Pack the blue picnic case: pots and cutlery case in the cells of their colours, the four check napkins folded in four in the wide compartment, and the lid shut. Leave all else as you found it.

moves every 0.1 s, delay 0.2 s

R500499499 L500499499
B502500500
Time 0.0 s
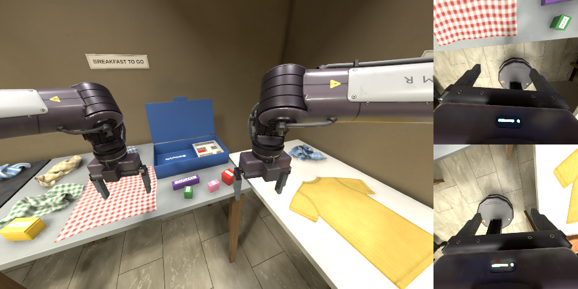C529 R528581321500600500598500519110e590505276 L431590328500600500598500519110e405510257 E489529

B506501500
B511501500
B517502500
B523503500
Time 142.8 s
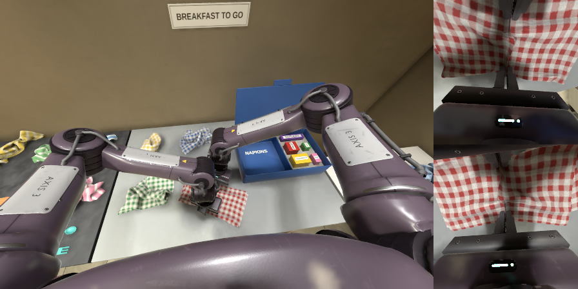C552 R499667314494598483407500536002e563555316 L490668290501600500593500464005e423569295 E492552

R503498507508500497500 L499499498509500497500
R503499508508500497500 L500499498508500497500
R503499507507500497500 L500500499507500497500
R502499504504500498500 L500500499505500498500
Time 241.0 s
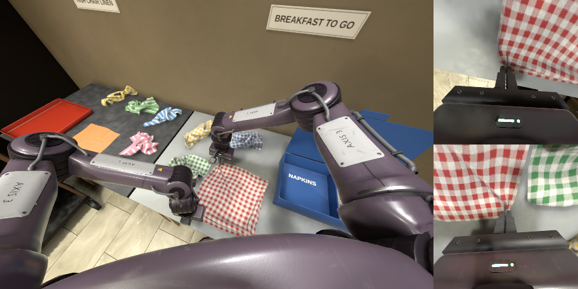C552 R505668347500600501406500535002e557554317 L475668282501600500598499480002e409567289 E492552

R501503498500500500507 L500503499
hold
hold
hold
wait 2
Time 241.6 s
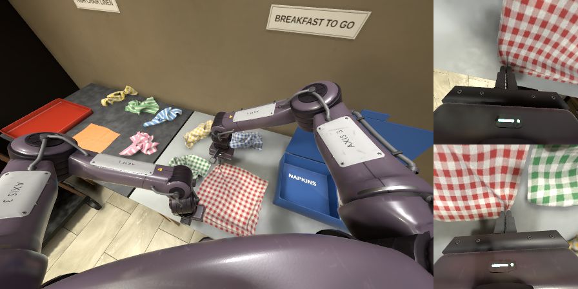C552 R505668347500600501406500535002e558554317 L475668282501600500598499480002e409567289 E492552

R503492500499502500490 L501491499500505501500
R506480501499503500500 L503479500500509501500
R508473503500503500500 L505473501500510500500
R508472501500504500500 L505473501500510500500
R508472502499504500500 L504473501500510500500
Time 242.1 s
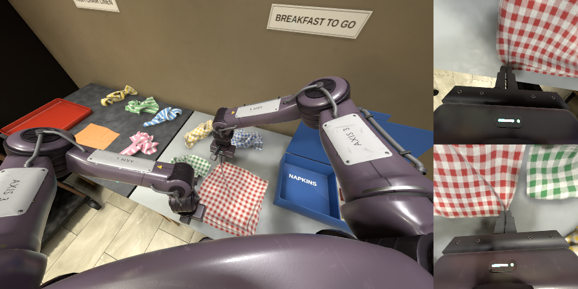C553 R507663347500600500407500538002e560552316 L476662281500600500596500471002e410564289 E492552

R508473503499504500500 L504473502500510500500e503479503
R508474502499504500500 L502473504500508501500
R511474501500505500500e502494499 L501474506500506501500e503469502
R512474501500505500500e511485496 L501474506500506500500e500468499
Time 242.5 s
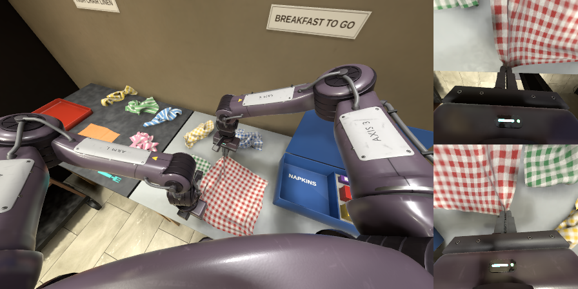C553 R510651349500600500410500544002e565545315 L478650283500600500590500457002e410557291 E492552

R512474500500505501500 L501474507500506500500e501470498
R512473499500505500500 L500474507500505500500e501470496
R512473500500505500500 L500474507500505500500e498473494
R512475501500506500500 L500475507500505500500e496482494
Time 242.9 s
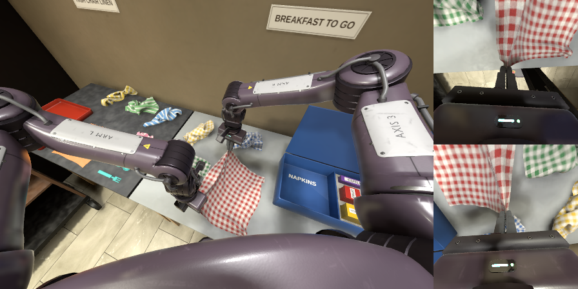C553 R515639350499600499414500550002e571538313 L478639286500600500586500449002e411544291 E492552

R511474501500506499500 L500474507500505500500e497479493
R511473500500505499500 L500474507500505500500e499472491
R512474500500505500500 L500474506500505500500e499475490
R512474500500505500500 L500474506500505500500
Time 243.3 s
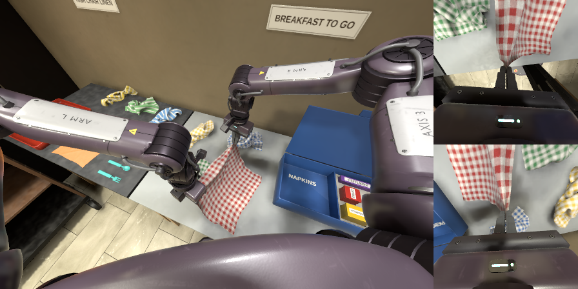C553 R521628351500600500418500558002e577532310 L478627290500600500582500443002e410532288 E492552

R511474500500505500500 L500474507500505500500
R510474500500505500500e504486493 L499474508499505500500e499481490
R510474499499506500500e502481492 L499474508499506500500e502475487
R510474498500506500500e501483492 L499474508500506500500e501479488
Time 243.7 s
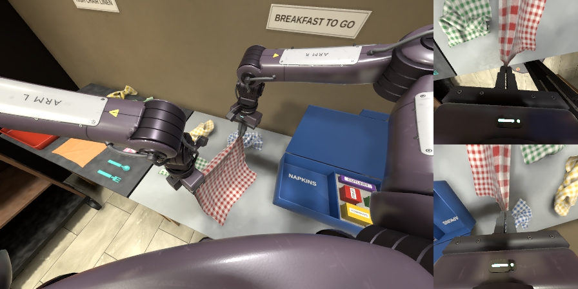C553 R526616352499600500423500564002e582527307 L478615293500600500577500436002e409523284 E492552

R509474498500505500500e501484491 L500475507501505500500e500485490
R509474498500505500500e499483491 L500475508500505500500e502483489
R509474498500505499500e499484491 L499474509500505500500e504479487
R510474498500505499500e499485491 L499474508500505500500e504482488
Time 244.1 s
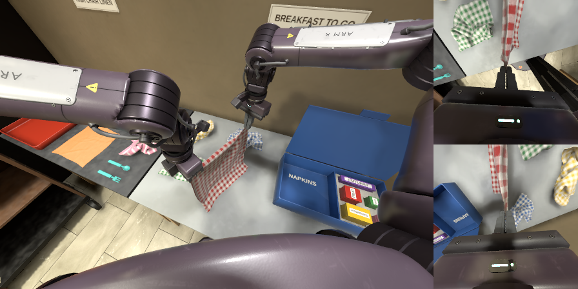C553 R530604352499600500429500570002e584519302 L478604298500600500571500430002e409513279 E492552

R510474498500506500500e498483490 L499475507500505500500e503486490
R509474498500506500500e496482488 L499475508500506500500e505485488
R508476498500505500500e494483489 L499476507500505500500e507482486
R505485498 L500485503500503500500e506488492
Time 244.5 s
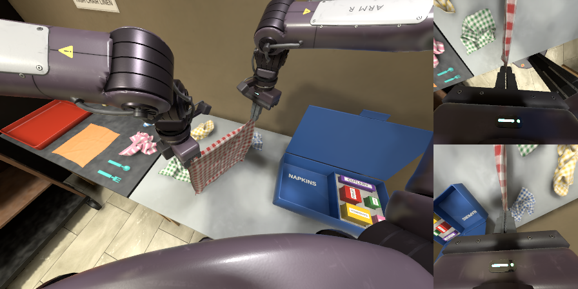C553 R535593351499600500435500576002e585511297 L478592302500600499565500424002e410505273 E492552

L500495500
hold
R499500500
hold
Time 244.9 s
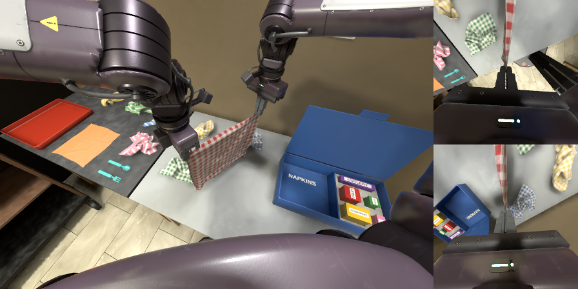C552 R537588351499600499438500578002e585507294 L478587304500600499562500422002e412500269 E492552

hold
R499498497
L499500498
hold
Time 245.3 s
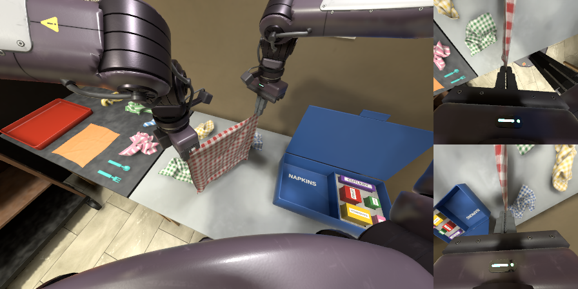C553 R537588351499600499437500578002e585507294 L478587303500600499562500422002e412500269 E492552

hold
L499499499
hold
hold
hold
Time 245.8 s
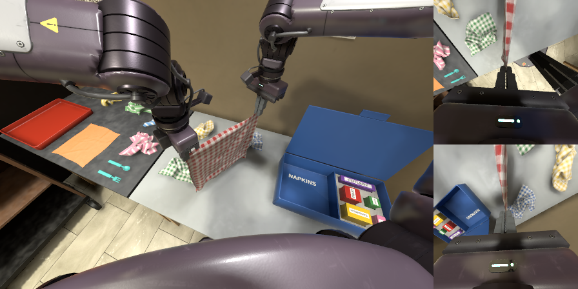C553 R536588351499600499437500578002e585506294 L477588303500600499562500422002e412500269 E492552

hold
hold
hold
hold
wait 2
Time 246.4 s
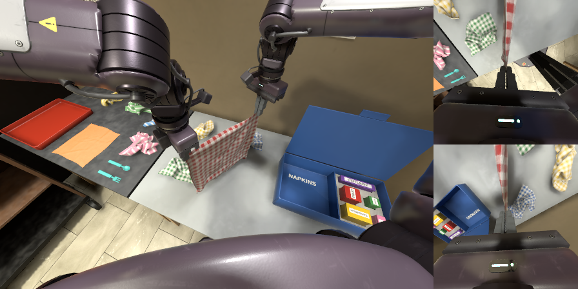C553 R536588351499600499437500578002e585506294 L477587303500600499562500422002e412500269 E492552

hold
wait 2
R499505498 L500506498
R499512498 L499513498501500500500
R500514499500501499500 L499515499
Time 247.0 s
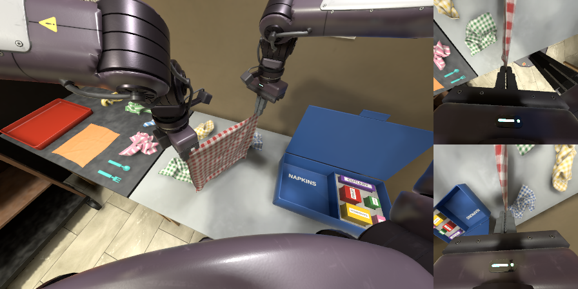C553 R536588351499600499437500578002e585506294 L477587303500600499562500422002e412500269 E492552

R500514499 L500514499
R500513497 L500514497
R502512495 L501514495
R504512492 L504512492
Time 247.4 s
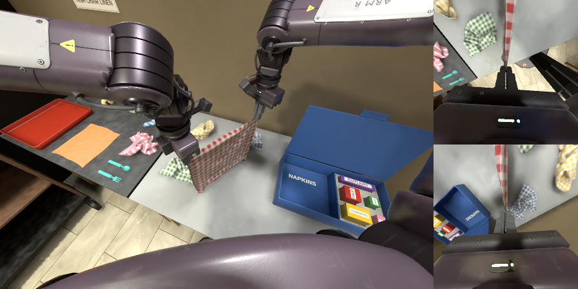C553 R536594351500600499438501578002e585509295 L477594303500600500562500422002e412503271 E492552

R507511489 L507511489
R509510487 L509510488
R510510487 L509510487e507502506
R509510486 L509511486e508502505
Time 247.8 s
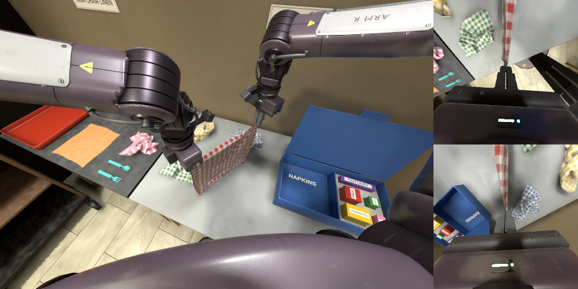C553 R538599348500600499438501578002e589512295 L479600301500600500562500422002e413505274 E492552

R509510486e510504495 L509511486
R509511487e509503496 L509512486
R509513487 L509513487
R508514486 L509514487
